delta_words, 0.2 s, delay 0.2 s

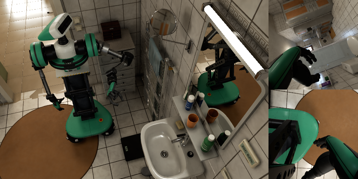R -780 1911 1282, 29 68 68, -13 73 -68, 96, tips 15 -12 123, 21 106 124, 4 106 125, -13 107 122, -28 104 102. L -122 1237 840, 69 34 -64, 66 6 75, 35, tips 15 -22 124, 24 -72 125, 6 -73 126, -10 -40 66, -22 -39 60. Camera 2510, -1 79 61, 100 2 0

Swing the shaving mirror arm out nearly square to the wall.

R right 0 L right 63 up 79 away 27 tipnear 4 ccw 6 tipright 12 open 1t500500500i499499500m500500500r500500500l500500500
